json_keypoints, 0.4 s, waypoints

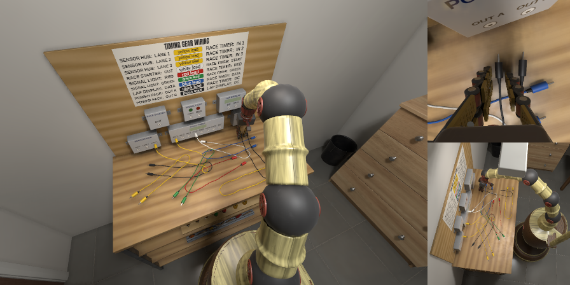R 675 -274 26, 17 -5 -98, -28 -96 0, 23. Base. Head -22 48. Camera 52 159 777, 62 -25 -74, -37 -93 0
{"arm": {"points": [654.7, -268.0, 144.4, 680.5, -253.6, 26.2, 668.6, -294.5, 26.3]}, "base": [0.0, 0.0, 0.000], "head": [-0.378, 0.835]}

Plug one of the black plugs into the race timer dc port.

{"arm": {"points": [653.6, -267.9, 139.8, 676.3, -264.4, 21.6, 670.8, -283.6, 21.7]}, "base": [0.5, -0.1, 0.001], "head": [-0.376, 0.835]}
